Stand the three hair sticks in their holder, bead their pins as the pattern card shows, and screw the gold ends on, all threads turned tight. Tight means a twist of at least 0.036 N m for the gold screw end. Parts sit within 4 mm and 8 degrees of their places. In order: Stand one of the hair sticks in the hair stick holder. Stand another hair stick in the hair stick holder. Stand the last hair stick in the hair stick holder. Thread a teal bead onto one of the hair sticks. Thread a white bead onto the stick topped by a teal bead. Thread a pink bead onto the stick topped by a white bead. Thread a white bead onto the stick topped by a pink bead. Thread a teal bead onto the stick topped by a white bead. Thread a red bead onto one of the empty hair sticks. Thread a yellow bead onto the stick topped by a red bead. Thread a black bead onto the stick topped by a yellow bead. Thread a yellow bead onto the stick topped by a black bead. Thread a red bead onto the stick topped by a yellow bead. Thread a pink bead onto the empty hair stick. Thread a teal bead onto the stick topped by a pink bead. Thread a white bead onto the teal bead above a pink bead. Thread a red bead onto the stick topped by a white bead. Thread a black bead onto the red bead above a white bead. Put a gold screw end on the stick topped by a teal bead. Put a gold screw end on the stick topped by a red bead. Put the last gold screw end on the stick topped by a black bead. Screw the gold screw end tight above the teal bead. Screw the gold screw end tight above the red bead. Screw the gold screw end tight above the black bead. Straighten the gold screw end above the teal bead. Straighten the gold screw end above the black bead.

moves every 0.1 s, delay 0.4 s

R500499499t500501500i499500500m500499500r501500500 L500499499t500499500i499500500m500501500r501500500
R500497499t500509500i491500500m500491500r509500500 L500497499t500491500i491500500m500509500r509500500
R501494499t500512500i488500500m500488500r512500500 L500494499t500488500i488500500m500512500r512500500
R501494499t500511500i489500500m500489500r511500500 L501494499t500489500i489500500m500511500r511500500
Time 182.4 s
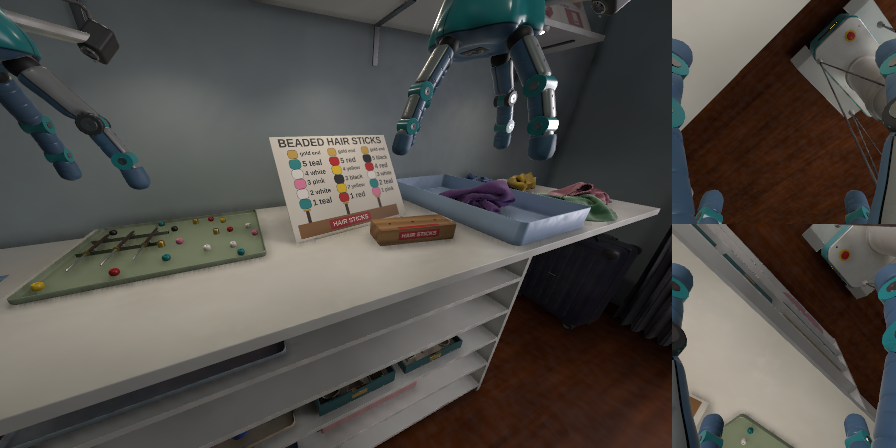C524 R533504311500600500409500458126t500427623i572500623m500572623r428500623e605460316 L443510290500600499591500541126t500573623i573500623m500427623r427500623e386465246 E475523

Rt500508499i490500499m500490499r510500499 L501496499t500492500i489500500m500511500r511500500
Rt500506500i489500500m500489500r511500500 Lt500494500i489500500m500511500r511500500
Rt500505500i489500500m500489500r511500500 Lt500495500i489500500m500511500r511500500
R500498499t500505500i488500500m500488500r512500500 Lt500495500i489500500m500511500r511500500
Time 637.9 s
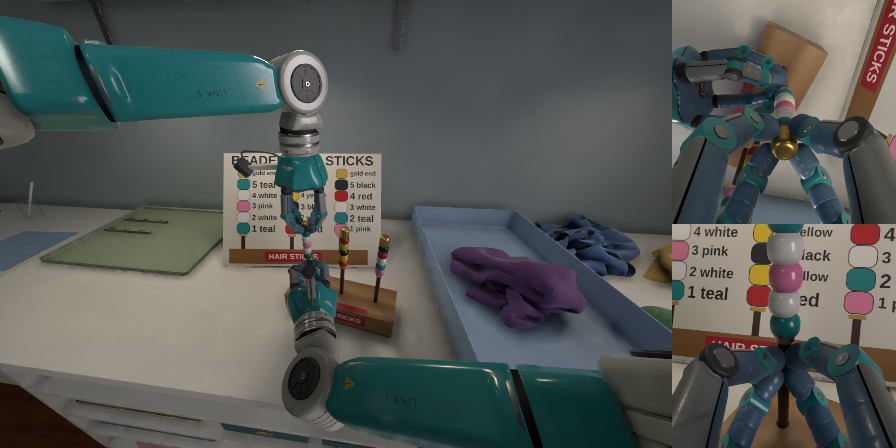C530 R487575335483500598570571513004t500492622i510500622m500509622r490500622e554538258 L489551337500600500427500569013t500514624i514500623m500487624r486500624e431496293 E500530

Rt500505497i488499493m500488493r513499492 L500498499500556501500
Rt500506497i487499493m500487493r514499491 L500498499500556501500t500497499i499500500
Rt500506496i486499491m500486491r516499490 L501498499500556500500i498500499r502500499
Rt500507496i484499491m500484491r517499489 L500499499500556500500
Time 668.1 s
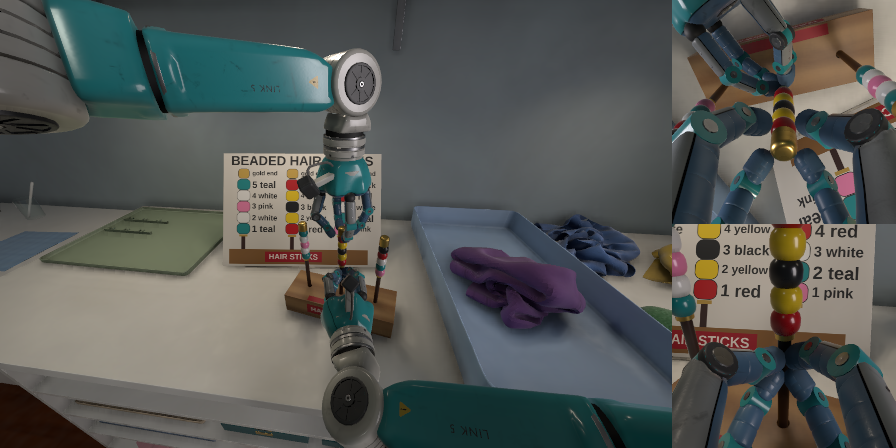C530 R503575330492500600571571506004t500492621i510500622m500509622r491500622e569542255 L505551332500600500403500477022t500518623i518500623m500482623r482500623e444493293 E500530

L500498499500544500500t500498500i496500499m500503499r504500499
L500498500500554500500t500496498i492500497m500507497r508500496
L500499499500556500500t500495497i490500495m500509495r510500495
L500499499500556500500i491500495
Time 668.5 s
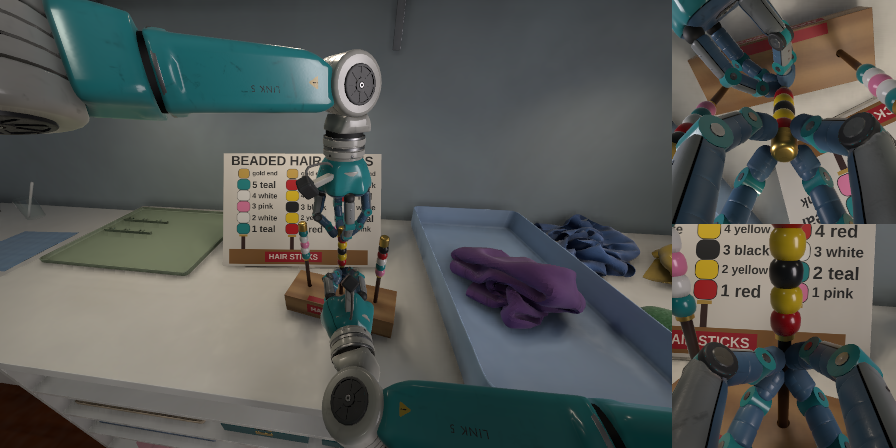C530 R503575330492500600571571506004t500492621i510500622m500509622r491500622e569542255 L505552332500600500401500483014t500514622i514500622m500486622r486500622e444493293 E500530

L500498499500556500500
L500498500500556500500i492500496m500507497
L500498500500556499500
L500498499500556499500
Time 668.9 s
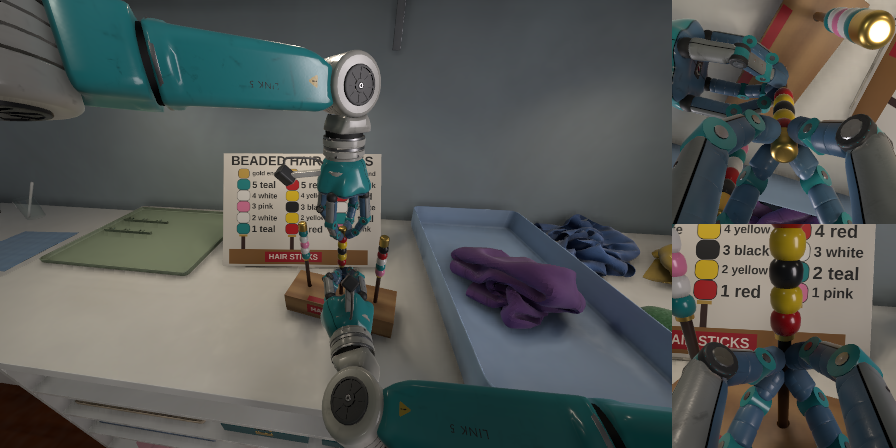C530 R503575330492500600571571506004t500492621i510500622m500509622r491500622e569542255 L505552332500600500419501558011t500513622i512500622m500488622r488500622e444491294 E500530

L500498499501556500500
L500498499501556500500
L500498499500556500500
L500498499500555500500
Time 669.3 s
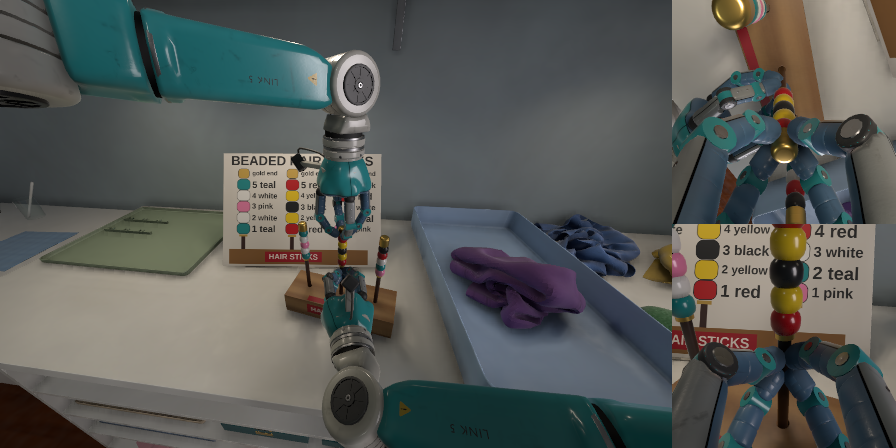C530 R503575330492500600570571506004t500492621i510500622m500509622r491500622e569542255 L505552332501600499488501599011t500512622i512500622m500488622r488500622e444489294 E500530

L500498499500556500500
L500498499500556500500
L500498500500556499500
L501498500500556499500
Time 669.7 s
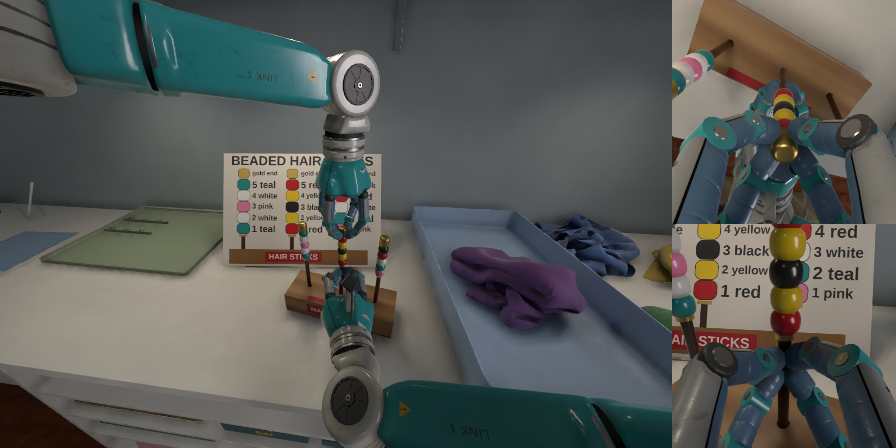C530 R503575330492500600570571506004t500492621i510500622m500509622r491500622e569542255 L505552332501600499565500576011t500512622i512500622m500488622r488500622e444487295 E500530

L500498499501557500500
L500498499501556500500
L500497499500556500500
L500498499500556500500e501501500
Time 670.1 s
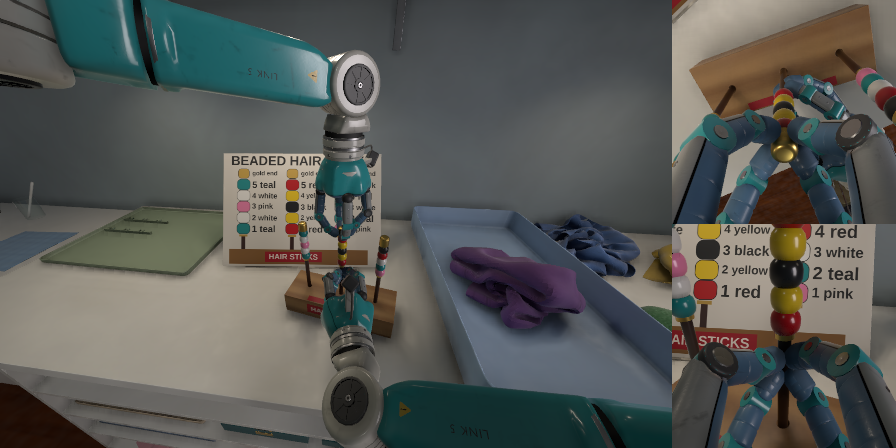C530 R503575330492500600571571506004t500492621i510500622m500509622r491500622e569542255 L505552332501600499600499503011t500512622i512500622m500488622r488500622e444486295 E500530

L501498499500556500500
L500498499500556500500
L500498499500556500500
L500497499500556500500
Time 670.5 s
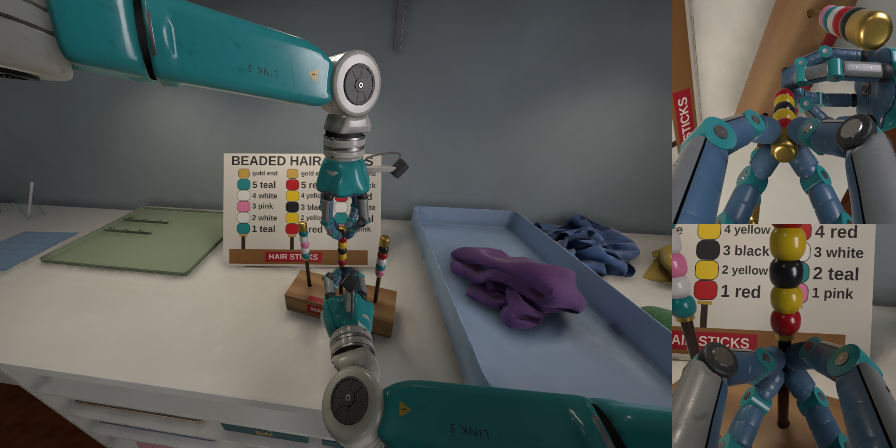C530 R503575330492500600570571506004t500492621i510500622m500509622r491500622e569542255 L505552332500600499570499428011t500512622i512500622m500488622r488500622e444484295 E500530

L500497499500556500500
L500498499500556500500
L500498500500553500500
L500498500500533500500
